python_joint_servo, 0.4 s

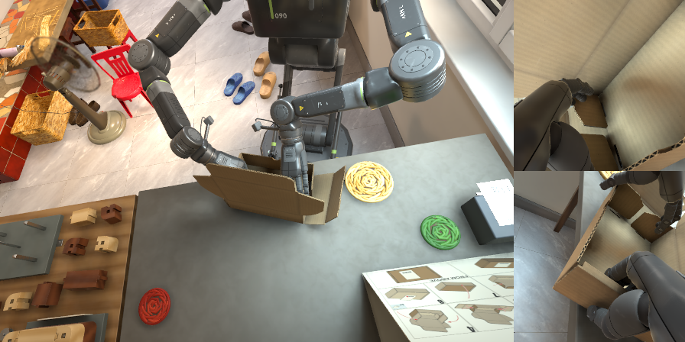R joints 71 39 -87 81 106 -53 -59, 490 -121 21, 0 0 -100, 4 100 0, 3, tips 16 40 123, 21 57 125, 4 58 124, -12 59 121, -28 58 110. L joints 89 19 -113 103 38 -87 92, 488 82 53, 5 32 -95, -100 -1 -6, 96, tips 14 25 116, 21 -119 117, 4 -118 118, -16 -122 114, -28 -110 98. Torso joints 272. Base. Camera 832 176 802, -41 -27 -87, -26 95 -17
right.servo_j([1.245, 0.681, -1.521, 1.416, 1.858, -0.920, -1.022])
right.gripper.move(0.003)
right.move_thumb(0.016, 0.040, 0.123)
right.move_index(0.021, 0.057, 0.125)
right.move_middle(0.004, 0.058, 0.124)
right.move_ring(-0.012, 0.059, 0.121)
right.move_little(-0.028, 0.058, 0.110)
left.servo_j([1.545, 0.323, -1.970, 1.798, 0.672, -1.510, 1.610])
left.gripper.move(0.096)
left.move_thumb(0.014, 0.025, 0.116)
left.move_index(0.021, -0.119, 0.117)
left.move_middle(0.004, -0.118, 0.118)
left.move_ring(-0.016, -0.122, 0.114)
left.move_little(-0.028, -0.110, 0.098)
torso.move(0.272)
base.move(0.000, 0.000, 0.000)

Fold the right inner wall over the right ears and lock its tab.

right.servo_j([1.239, 0.688, -1.522, 1.420, 1.856, -0.910, -1.016])
right.gripper.move(0.000)
right.move_thumb(0.020, 0.076, 0.102)
right.move_index(0.020, 0.035, 0.114)
right.move_middle(0.004, 0.048, 0.119)
right.move_ring(-0.012, 0.055, 0.120)
right.move_little(-0.027, 0.054, 0.108)
left.servo_j([1.643, 0.387, -1.921, 1.913, 0.771, -1.521, 1.551])
left.gripper.move(0.095)
left.move_thumb(0.015, 0.021, 0.119)
left.move_index(0.021, -0.111, 0.121)
left.move_middle(0.004, -0.112, 0.122)
left.move_ring(-0.013, -0.108, 0.120)
left.move_little(-0.028, -0.105, 0.102)
